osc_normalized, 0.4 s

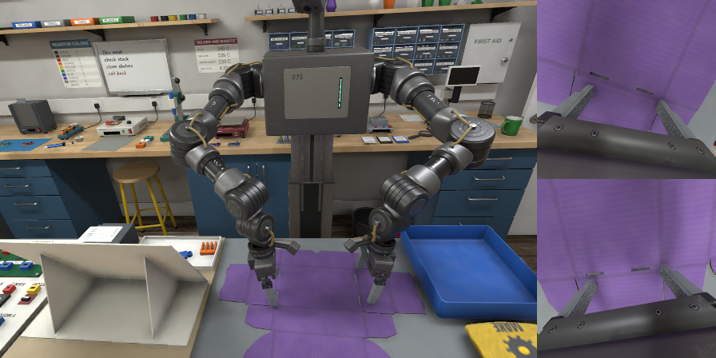R 558 -137 17, -1 17 -99, 100 6 0, 110. L 542 118 16, 1 -17 -98, -100 -6 0, 109. Base. Camera 1164 -74 673, -88 -9 -47, -7 100 -5

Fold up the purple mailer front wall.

[0.037, 0.018, -0.004, -0.002, 0.000, 0.070, -1.00, -0.041, 0.013, 0.001, 0.000, 0.000, 0.062, -1.00, 0.000, 0.000, 0.000]
